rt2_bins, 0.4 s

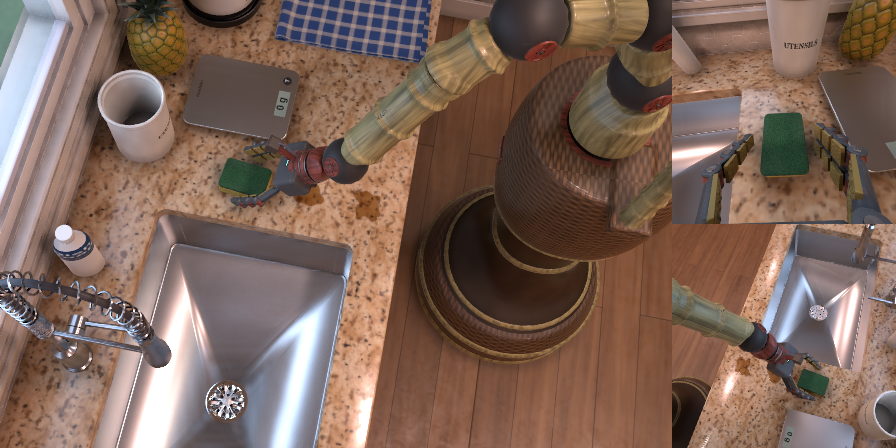R 715 225 949, 69 -7 -72, -10 -99 0, 95. Camera 493 864 2450, 2 -36 -93, -98 -18 5

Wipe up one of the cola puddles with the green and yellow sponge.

0 128 128 128 129 127 128 152
